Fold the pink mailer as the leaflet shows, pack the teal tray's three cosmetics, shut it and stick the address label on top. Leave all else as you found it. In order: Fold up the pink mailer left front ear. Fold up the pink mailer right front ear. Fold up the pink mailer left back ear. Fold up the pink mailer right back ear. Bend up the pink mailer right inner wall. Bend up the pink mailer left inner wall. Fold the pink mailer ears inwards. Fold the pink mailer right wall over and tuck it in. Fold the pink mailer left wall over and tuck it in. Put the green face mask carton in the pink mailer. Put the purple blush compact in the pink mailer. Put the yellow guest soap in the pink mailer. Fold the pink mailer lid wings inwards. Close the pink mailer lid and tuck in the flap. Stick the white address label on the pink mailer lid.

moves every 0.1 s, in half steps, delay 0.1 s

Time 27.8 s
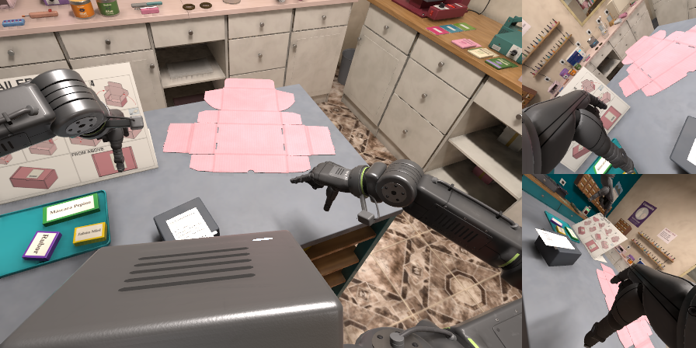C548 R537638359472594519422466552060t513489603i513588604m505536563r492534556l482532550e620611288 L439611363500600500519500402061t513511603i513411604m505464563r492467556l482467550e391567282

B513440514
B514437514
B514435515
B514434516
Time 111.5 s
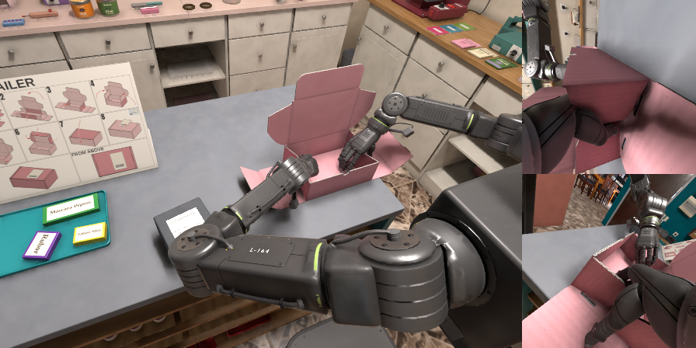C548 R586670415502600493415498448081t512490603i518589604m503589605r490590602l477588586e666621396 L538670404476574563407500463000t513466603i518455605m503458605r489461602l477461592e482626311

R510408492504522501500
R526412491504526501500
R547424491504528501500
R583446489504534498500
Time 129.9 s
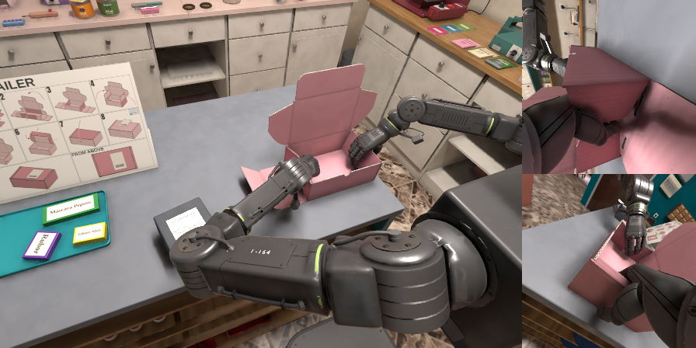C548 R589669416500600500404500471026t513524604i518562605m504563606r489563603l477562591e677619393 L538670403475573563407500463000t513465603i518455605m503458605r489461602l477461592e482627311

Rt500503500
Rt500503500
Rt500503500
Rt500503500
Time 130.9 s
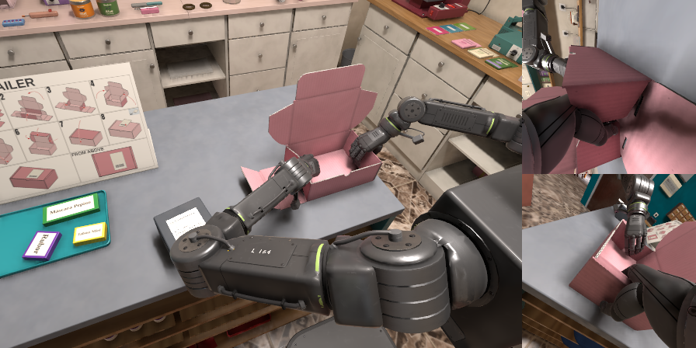C548 R590669416500600500404500471012t513534602i517558604m504560605r490561602l477560591e677619393 L538670404475573563407500463000t513465603i518455605m503458605r489461602l477461592e482627311

R497494498498500506500t506533478r500494499
R498494499497500508500r500493499
R500492500498500510500l501495500
R500492500496502512500
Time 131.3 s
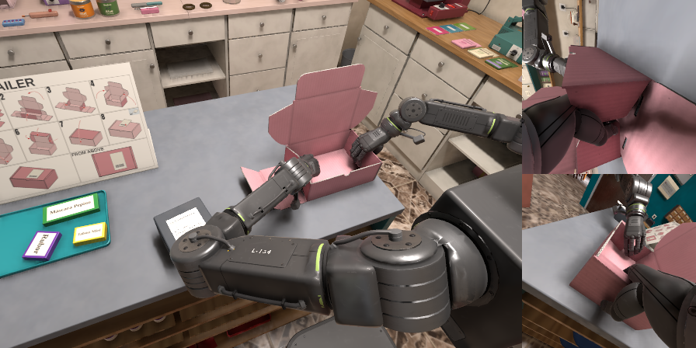C548 R590669416498600499404498471010t513535602i518556604m503558605r489559602l477559592e678619392 L538670404475573563407500463000t513465603i518455605m503458605r489461602l477461592e482627311

R500492500496502512500
R502492501496502512500r501493498
R502490504496502512500
R502490504495504514500
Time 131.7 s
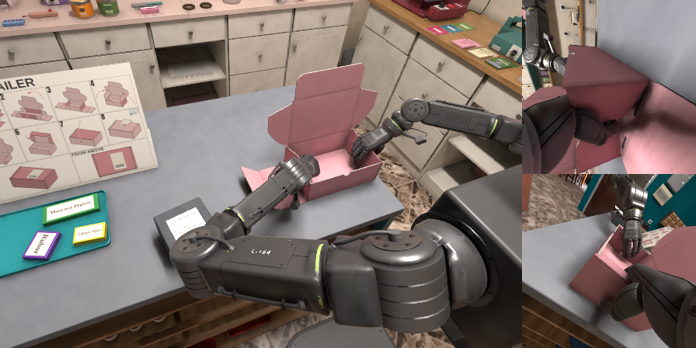C548 R590668416493600498405493470010t513534603i518555604m503557605r489558602l477558592e679619391 L538670403475573563407500463000t513465603i518455605m503458605r489461602l477461592e482627311

R502490504496504512500
R502490504m501492497
R502488504i499484494l500496499
R502488504
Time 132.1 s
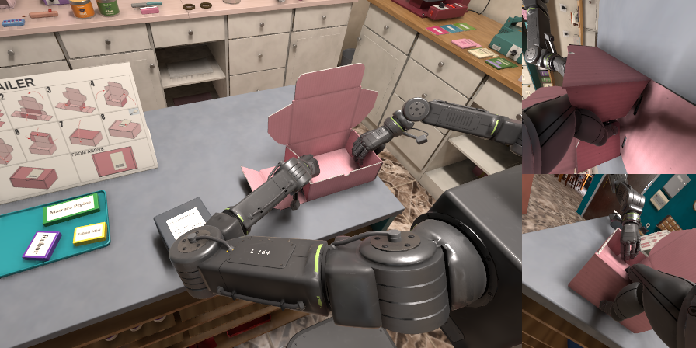C548 R590668416490599497405490469010t514533603i518555604m503556605r490557602l477558592e680620391 L538670403475573563407500463000t513465603i518455605m503458605r489461602l477461592e482627311

R502488504
R502488504
hold
hold
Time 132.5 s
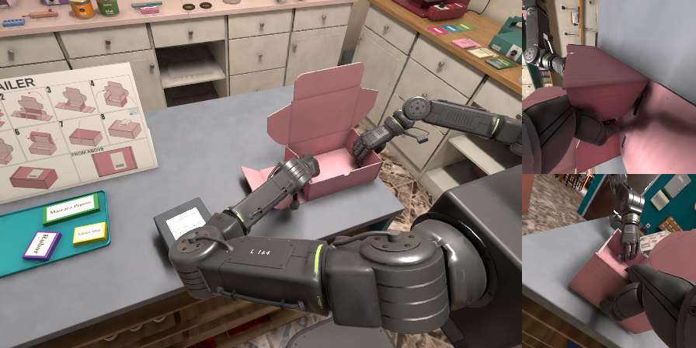C548 R590667415490599497405490469010t514533603i519555604m504556605r490557602l477558591e680619391 L538670403475573564407500463000t513465603i518455605m503458605r489461602l477461592e482627311

hold
R503496507
hold
Rt504535477l500496500
hold
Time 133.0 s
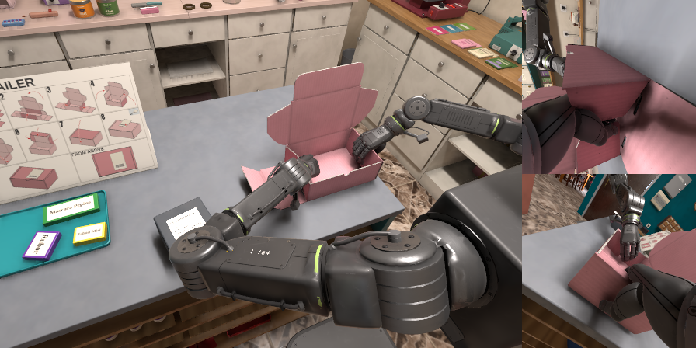C548 R590667415491600497406490469010t514533603i519555604m504556605r490557602l477558591e680619391 L538670403475573564407500463000t513465603i518455605m503458605r489461602l477461592e482627311

hold
R501500506 L497516501508498503500
R499506504499506504500 L498510499506498502500
R499512504499506502500 L498504499504500501500
R498516503500506500500 L499500497503500499500
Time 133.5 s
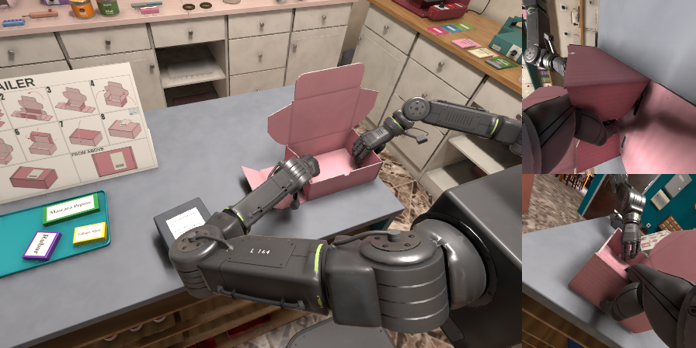C548 R590668416491600497405491469009t514534603i519555604m504556605r490557602l478558592e679620391 L538670403475574563407500463000t513465603i518455605m503458605r489461602l477461592e482627311

R497518501500506500500t504534478r500494498 L501498496
R497518498501506498500 L502498497504500501500
R496522495499504497500i498485494
R495526497499504497500
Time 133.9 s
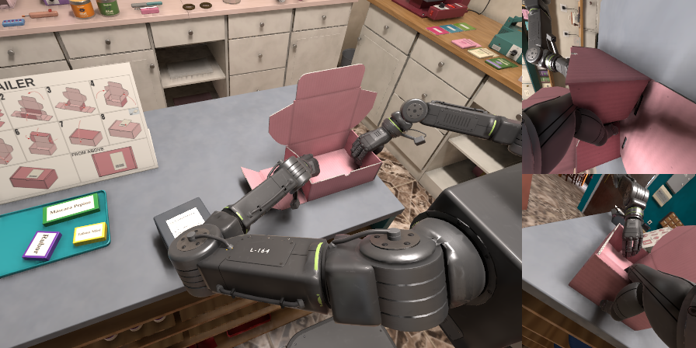C548 R590669416493600499405493470007t513534603i519553604m504555604r490556602l477557592e679620391 L538670403476574562407500463000t513466603i518455605m503458605r489461602l477461592e482626311

R495528497t506535476i499485494m500493497l500499500
R495530497498504496500
R495530497497502498500t506534476
Rl500499500
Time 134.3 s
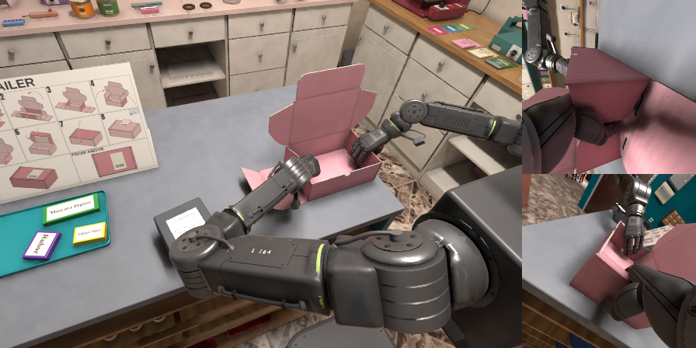C548 R590670417495600500404495471004t513535602i518551603m504553603r490555601l477557592e678620392 L538669403475574563407500463000t513466603i518455605m503458605r489461602l477461592e482626311

Ri499488495
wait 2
R490522493t502519491i499494498m500498499r500498500
R486518493t499500500i499500500m500499500r500499500
Rt500499500i500501500m500501500r500501500l500501500
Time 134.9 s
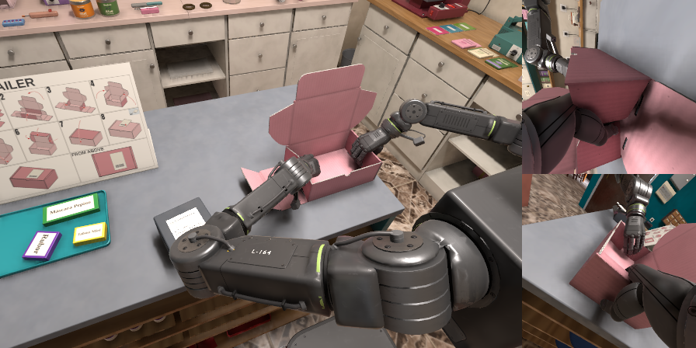C548 R590670417495600501405495470004t514535602i518550603m504553603r490554601l477556592e678620392 L538670403475574563407500463000t513466603i518455605m503458605r489461602l477461592e482626311

R487520494t500501499i501502500m500502500r500503500l500503500 Lt506463473r502505498
R495520494l500502500
R499522494i500501500r500501500l501500500
R499524494t501508498m500501500r500498500l500499500
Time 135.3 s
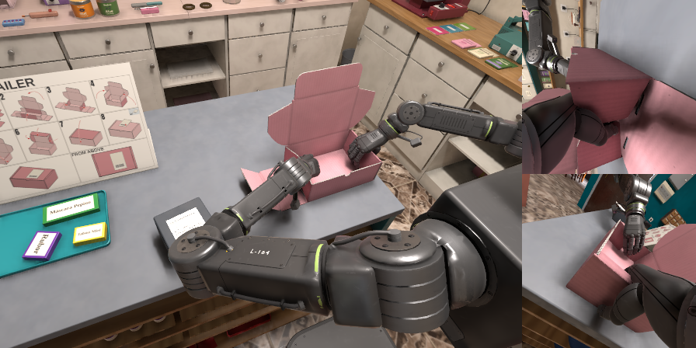C548 R588671416494600500404495471014t513526604i519552603m504554603r490556601l476558592e677621392 L538669403476574563407500463000t513465603i518455605m503458605r490461602l477461592e482627311

R499526494t500499500i499506502m499504502r500499501l501499500
R501526496t501507498i499501501m499502501r500498501l501498500
Rt502518494i499495499m500498500r500499500
Rt503528489i499488496m500494498r500497499
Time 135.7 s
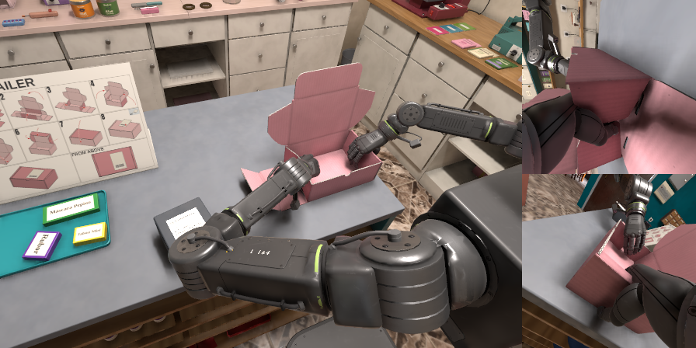C548 R588671416494600501404494471020t512524604i518556605m503557604r490555602l476556592e677621392 L538669403476574563407501463000t513465603i518455605m503458605r490461602l477460592e482627311

Rm500495499r500497499 Lt506463474r501506497l502501499
R501522496t503524491i500495499r500498500l501499500
Rt502518493i500499500m500501501
R499516494t501511497i500503501m500503501r500500501
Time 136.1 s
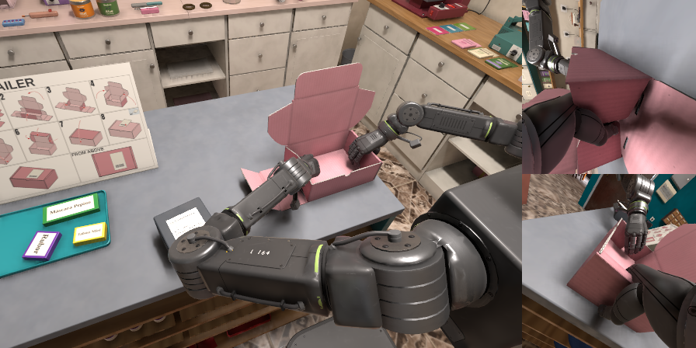C548 R588672416495600502404496471011t512527604i517549603m503551603r490553601l476555592e677621392 L538669403476574563407500463000t513466603i518455605m503458605r490461602l477461591e482627311

R497506493t501507498i500504501m500504501
R497504493t501505499i500505501m500504501
R497508493t501504499i500504501
R499514494t501503499i500503501m500502501
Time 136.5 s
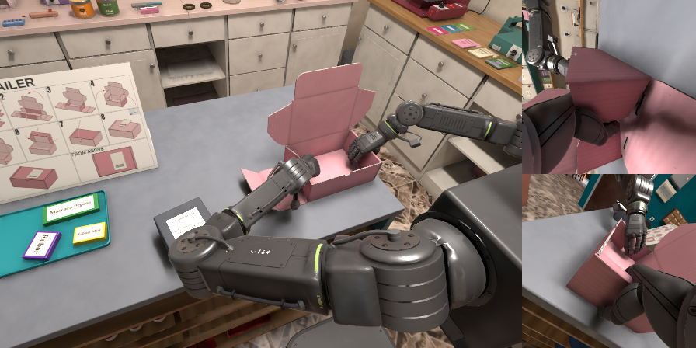C548 R588671416495600500404495471017t512525604i517553604m503556604r490553602l476554592e677621392 L538669403476574563407501463000t513466603i518455605m503458605r490461602l478461591e482627311

R499520494i500502501
R501524496t501507499i501500500
R501526496t502512497i500497499m500498499r500498499
R501528496t502516496i500495499m500497499 Ll500501500
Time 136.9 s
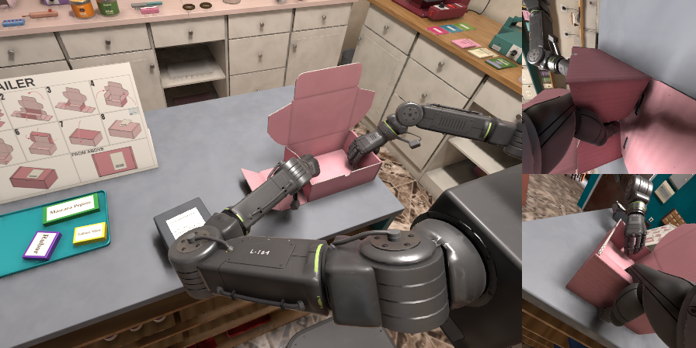C548 R587672416494600500404495471020t512523604i518555605m503557605r490553602l476554592e677621392 L538669403476574563407500463000t513466603i518455605m503458605r490461602l477461591e482627311

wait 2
Rt502513497i500501500r500499500
Rt501510498i500502501m500501501
Rt501507499i500503501m500502501r500499500
R502524497t501505499i500504501m500502501
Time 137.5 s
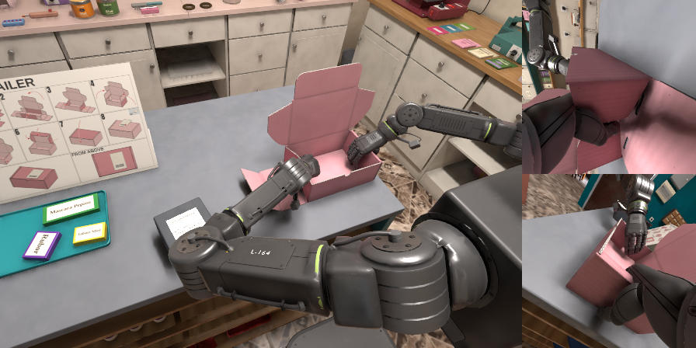C548 R587672416494600501404495471017t512524604i518552604m503555605r489553602l476554592e677621392 L538669403476574563407500463000t513466603i518455605m503458605r490461602l477461592e482627311

R505512496t501504499m500502500e503498499
R508500498i500505501
R508502498t501503499r501500500
R508508498t501504499i500501500r500499500
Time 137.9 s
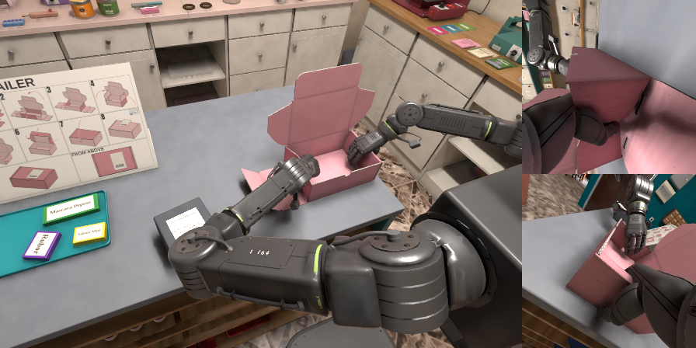C548 R588672416495600501404495471021t512523604i518556605m503557605r489553602l476554592e677621392 L538669403476574563407501464000t513465603i518455605m503458605r490461602l477461592e482627311

R507516497t501508498i500498499m500499500
R507522497t501511498i500496499m500498500
R506524499t502514496i500495499m500498499r500498499
R506528499t502514496
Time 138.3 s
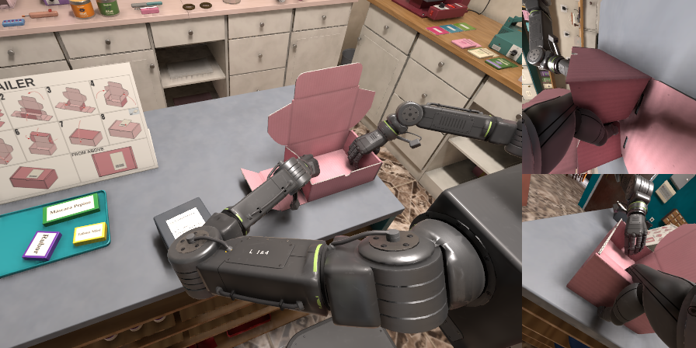C548 R588672416495600501405495471018t512525604i518554604m503556605r489553602l476554592e677620392 L538669403476574563407501464000t513466603i518455605m503458605r489461602l477461592e482627311

Rt501511497i500499500
Rt501507498i500502500m500501500r500499500
Rt501505499i500503501m500502501 Li498523487r502507496l502500500
R507526497t500504499i500504501
Rt500506499i500502501
hold
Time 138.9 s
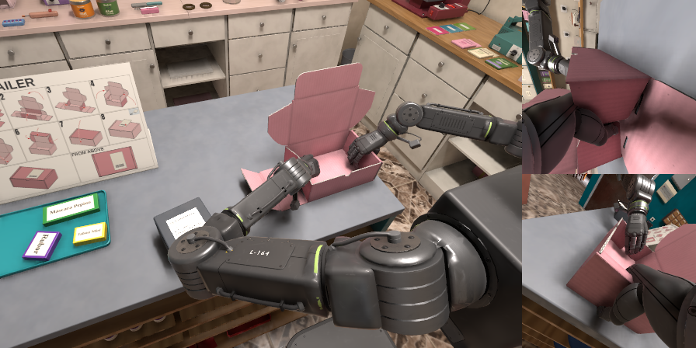C548 R588672416495600502405496470018t513524604i517553604m503557605r489553602l476554592e677621392 L538669403476574563407500464000t513465603i517455605m503458605r491461602l478460592e482627311

R507520497t500505499i500503500
R509510497493502495500t500504499 Lr500506496l500501499
R509502497495502494500t500503499
R511492495495502494500t501505499
R511488495496502495500t501509498i500498500m500499500
R509484497498500496500t502513496i500495499m500498499r500497499
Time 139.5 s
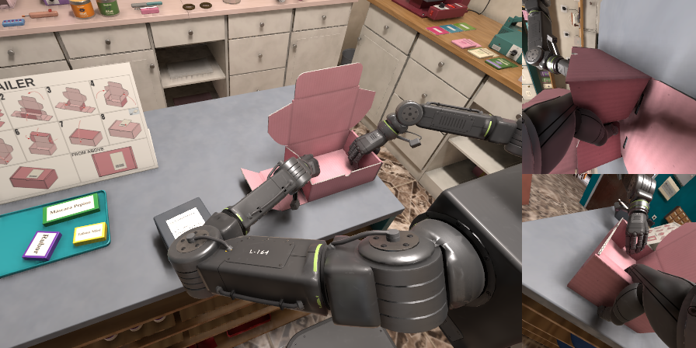C548 R588671416498600501404498471018t512525604i517556604m503557605r489554603l476554592e677620392 L538670403476574563407501464000t513465603i517455605m503458605r489461602l477460591e482627311

R505486496t501511497
Rt501507498i500498500m500499500l500499500
Rt500503499i500502501
Rt500502500m500501501r501499500
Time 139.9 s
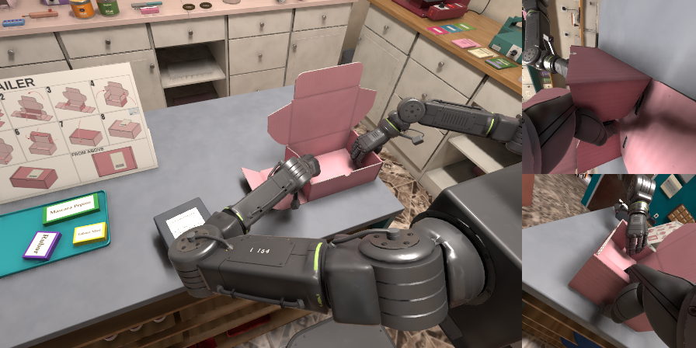C548 R590669416500600500404500470011t513529603i517552604m503555604r489553602l477554592e677619393 L539669403476574563407500464000t513465603i517455605m503458605r489461602l477460591e482627311

R501498498t500501500i500503501
Rt501500500 Lt506463474l499500500
Rt500501500i500501500l501498500
hold
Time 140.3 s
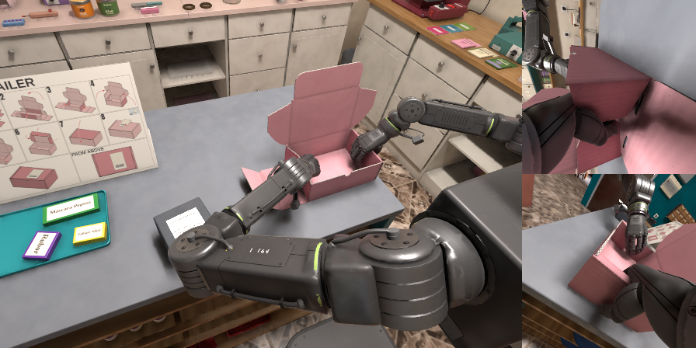C548 R590669416500600500404500471015t513528604i518555605m503556605r490553603l476554592e677619393 L539669403476574563407501464000t513465603i517455605m503458605r489461602l477460591e482626311

R501498498t500501500l500499500
hold
hold
Rt501510497i500495499m500497499r500497499l500499500
Rt503525489i500487496m500493498r500495498l501498500 Ll501501500
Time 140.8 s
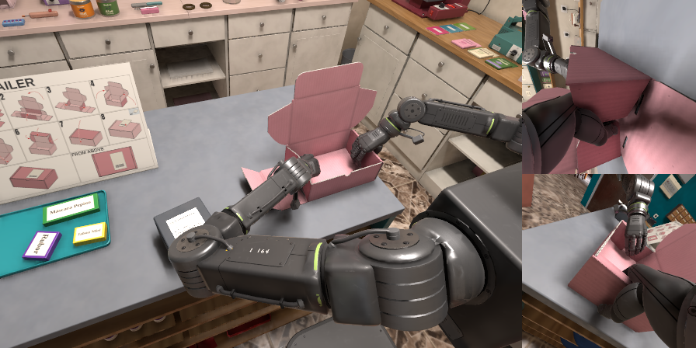C548 R590669416500600500404500471015t513528604i518555605m503556605r490553603l476553592e677619392 L539669403476574563407501464000t513465603i517455605m503458605r489461602l476460591e482626311

R501500498t505536478i499481492m500489496r500494498l501497499
Rt506536475i499483492m500491496r500494498l501497499
R499498497t506536476i499483492m501492497l500497499
R501496498498502503500m501492497r501494498
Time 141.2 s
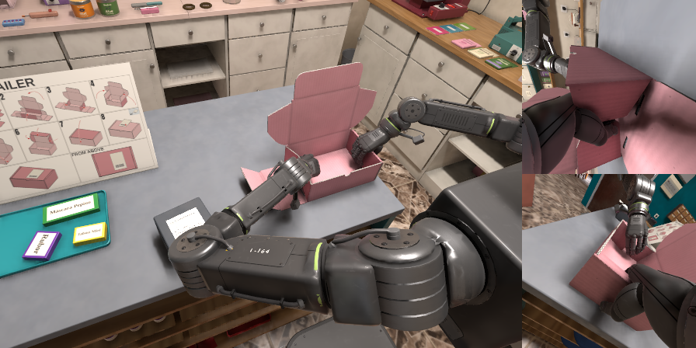C548 R590669416500600500405500470004t512533603i516549603m503550603r489551602l477552592e678619392 L538669403476574563407501464000t513465603i517455605m503458605r489461602l477460592e482626310

R501494498498502506500
R503494499497502508500t506536475
R504494501496502509500
R504494501495502511500
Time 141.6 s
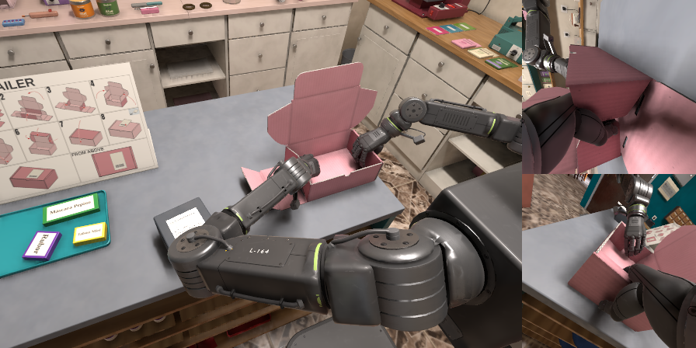C548 R590669416497600499405497470003t514532603i524547603m504549604r490551602l477552591e679619392 L538669403476574563407501464000t513465603i517455605m503458605r489461602l477460592e482626311

R504492501495500514500
R504492501495502514500i492484492l500497500
R504490501495502514500
R504490501495502514500t505538474i493483491m500494497r500495498l501497500
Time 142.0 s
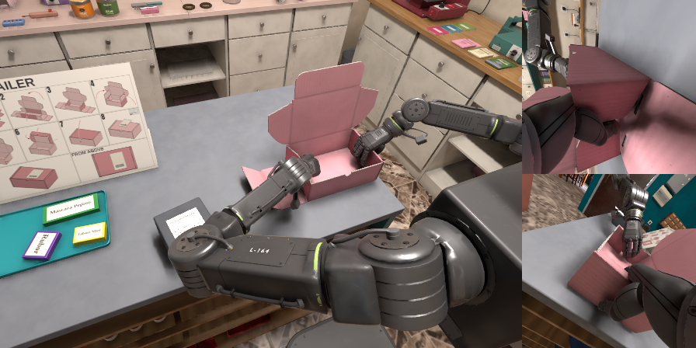C548 R590668416492600498405492470004t514532603i522547603m504549604r490550602l477552592e680619391 L539669403476574563407501464000t513465603i517455605m503458605r489460602l477460592e482626311

R504488501
R503488499 Lt506463474l499500500
R500488500i497484491l501497499
R500486500
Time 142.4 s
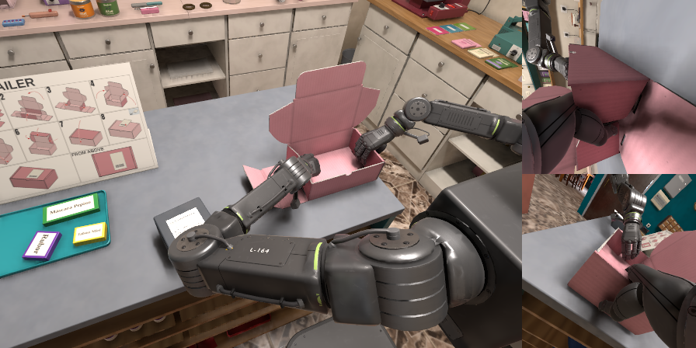C548 R591668416491600497406490469004t514531604i519547603m504548603r490549602l477551592e680620391 L539669403476574563407500464000t512465603i517455605m503458605r489460602l476460592e482626311

hold
R500486500l501498500
hold
hold
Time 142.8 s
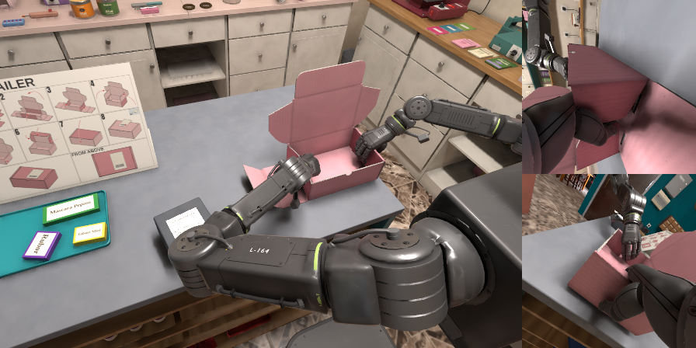C548 R591667416491600497406491468004t514531604i519547603m504548603r490549602l477551592e680619391 L539669403476574563407501464000t512465603i517455605m503457605r489460602l476460592e482626311

R499492502i498484492
R499496502
hold
Rt506539473
hold
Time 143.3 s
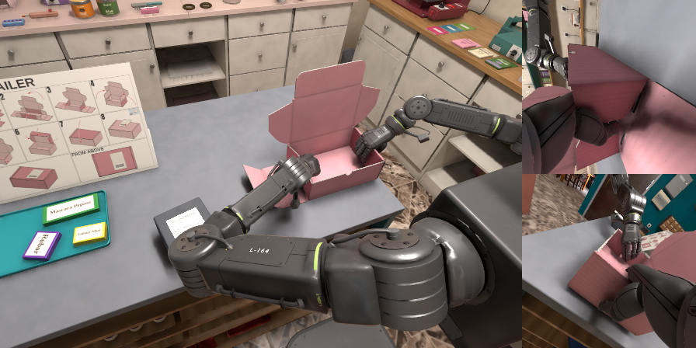C548 R591667416491600497406491468004t514531604i518547604m504548603r490549602l478551592e680619391 L539669403476574563407501464000t512465603i517455605m503457605r488460602l476460592e482626311

Li498522488r503508496l500501499
hold
Rl500498499
R498494499
R498500499497508508500
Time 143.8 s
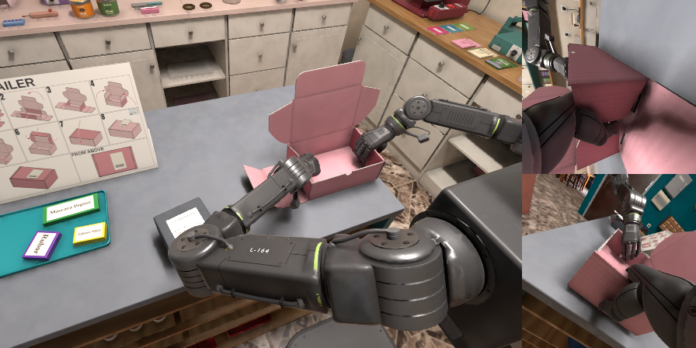C548 R591667416491600497406490468004t514531604i518547604m504548603r490549602l477551592e680619391 L539669403476574563407501464000t513465603i518456605m503458605r490460602l476460591e482626311

R498504499498508506500
R498510499499508504500l500499500 Li497521488r501508495l501501500
R499514497499508502500
R499518494500508500500
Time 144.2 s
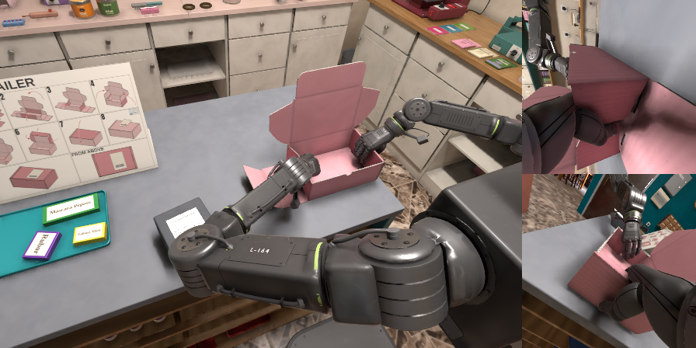C548 R591668416491600497405491470004t513532603i518547604m504549604r490550602l477552591e680620391 L539669403476574563407500464000t513466603i518456605m503458605r491459602l476460592e482626311

R499520494501508498500t506538473l501498500
R501520496502508497500
R501522496501506496500
R501526496
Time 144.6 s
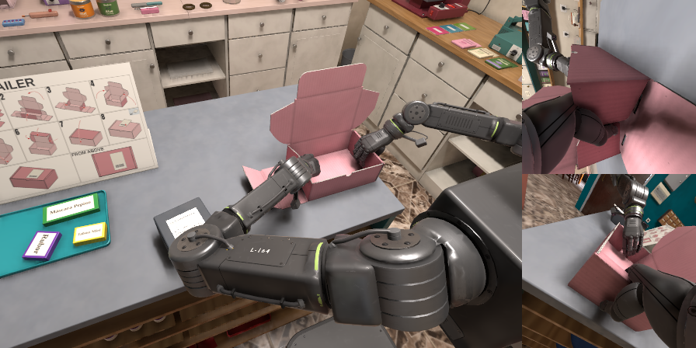C548 R591670416493600498404493473003t513532603i518547604m504549604r490551602l477553592e680620390 L539669403476574563407500464000t513466603i518456605m503458605r491459602l476459592e482626311

R501528496499504497500t506537475m500493497
hold
hold
hold
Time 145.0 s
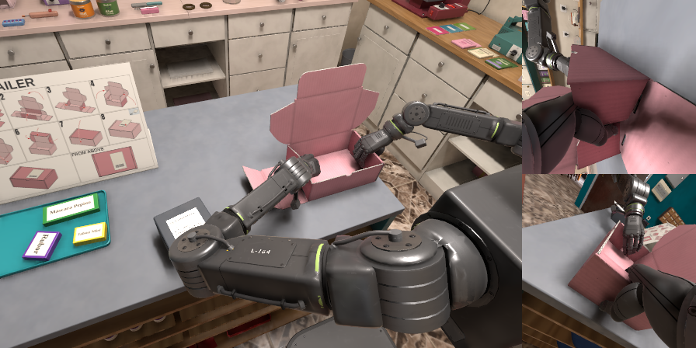C548 R591670416494600500404494474003t512532603i518547603m504549603r490551602l477553592e680620390 L539669403476574563407500464000t513466603i518456605m503458605r491459602l476459592e482626311

hold
R502524494t505532481i499488494m500495498r500496499
Rt504525487i499492496m500497499r500497499 Lt507463474i497520489r500507495l502502499
Rt503518492i500496498m500499500r500498499l500498500
Rt502515494i500498499m500501500
R502526494t502512496i500499500r500499500 Lr501505497l501502499
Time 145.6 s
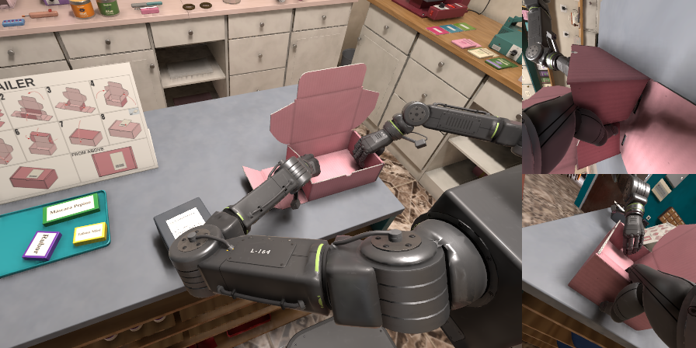C548 R591670415494600500404494474004t512531603i517547603m504550604r489551602l476553592e680620390 L539669403476574563407500464000t513466603i519456605m503458605r489459601l477460592e482626311

R502526494t502510497i500499500m500501500e497502501
R502528494497500498500t501509498i500500501r500499500
Rt501508498m500501501
R505526493t501508498i500501500
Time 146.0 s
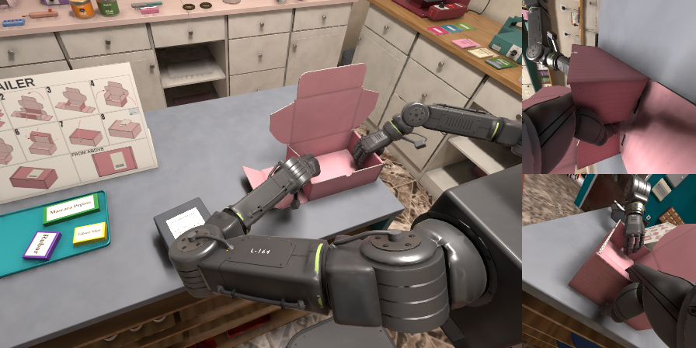C548 R591671416494600500404494474007t512530604i518548604m504551604r489551602l476552592e680620391 L538669403476574563407500464000t513466603i519456605m503458605r489459601l477460592e482626311

Rt501507498
hold
Ri500501500
Rt501506498
hold
R500500500500500500500 L500500500500500500500
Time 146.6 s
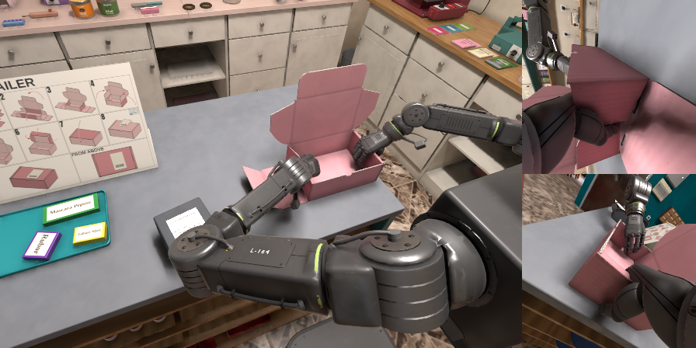C548 R591671416494600501404494474008t512530604i518550604m504552605r489551602l476552592e680619391 L538670403476574562407500464000t513466603i519456605m503458605r489459601l477460592e482626311

hold
hold
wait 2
R501498498500500500500 L501498498500500500500
hold
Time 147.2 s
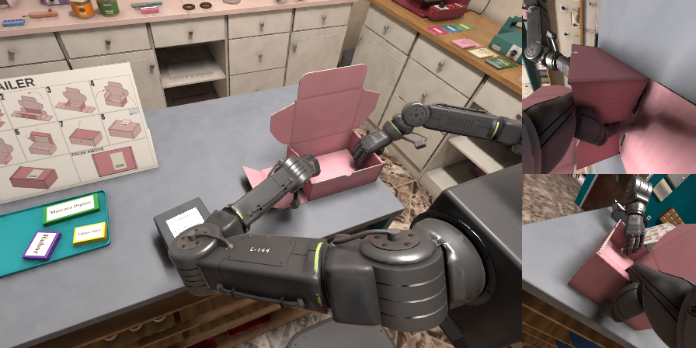C548 R591671416494600501404495474009t513530604i518550604m504552605r489551602l477552592e681619391 L539670403476575562407500464000t513465603i519455605m503458605r489459601l477460591e482626311

hold
R499500497 Lm501512493r501504498l500501500
Lt505468481i498517492m501510495
Rt500502499i500503501m500502500r500501500l500501500 L499500497504500501500t502487495i499507498m500504498r500501499
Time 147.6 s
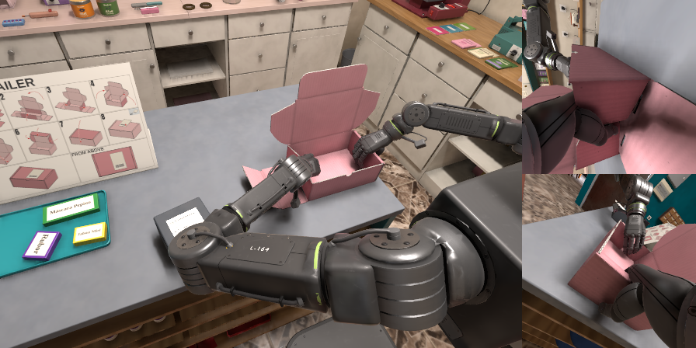C548 R591671416494600501404495474009t513530604i518550604m504552605r489551602l477552592e681619391 L539670403476575561407499464000t513466603i518455605m504458605r489459601l477460592e482626312

Rt500494500i500507501m500506500r500506500l500505500 L498500499507500500500t500501500i501500500m499500500r500499500l500499500
Rt500488501i500510501m500509501r500508500l500509500 Lt500501500i501499500m500499500r500499500l500498500
Rt500488501i500508501r500509500l500507500 Lt500501499i500498499m500498499r500498500
Rl500507499 Lt500501499i500498499m500497499r500497500l500497500
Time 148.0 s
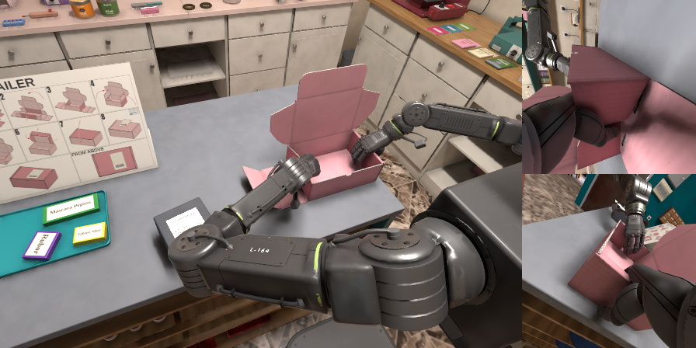C548 R591671416494600501404495474024t513522604i518558605m504559605r489558602l477559592e681619391 L538669403476574563407500464001t514469604i519454606m503456606r489458601l477459592e482626311

Rt500497500i500502500m500502500l500504499 Lt500504500i500495500m500494500r500494500l499493500
Lt499511501i500490501m500488501r500490500l499483500
Lt499519501i500485501m500486501r500487501l500480500
Lt499524500i499483500m501485500r501484501l500482500
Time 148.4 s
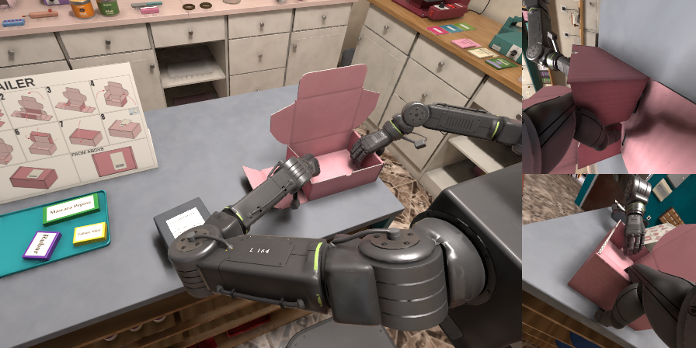C548 R591671416494600501404494474032t513517605i518561605m504562605r489562602l477564591e681619391 L538669403476574563407500464017t513476604i519446606m503447605r489450601l476446592e482626311

Lt500527498i499482500m501483500r501483501l500482500
Lt500528496i499483500m500481500r500480500l500485498
Lt502526494i500483499m500480499r500483500l501487496
Lt501522492i500485498m500482499r500480499l501491496
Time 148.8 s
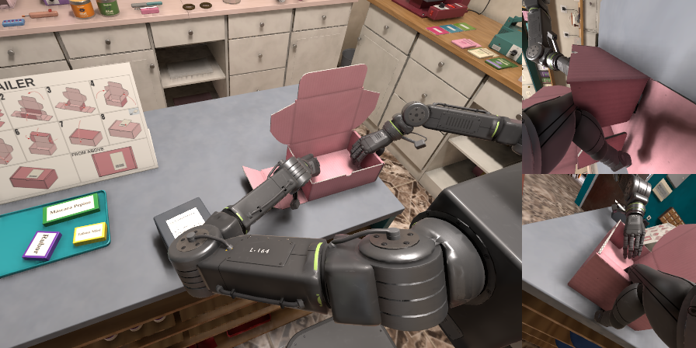C548 R591671416494600501404495474032t513517604i518561605m504562605r489562602l476564591e681619391 L538669403476574563407500464073t513509602i518423606m503425606r490427603l476424591e481626311

Lt501513494
Lt500505497m500495500l499494497
Lt500499501l499495497
Lt500495503
R501498498 L501496498500498500500t501492504
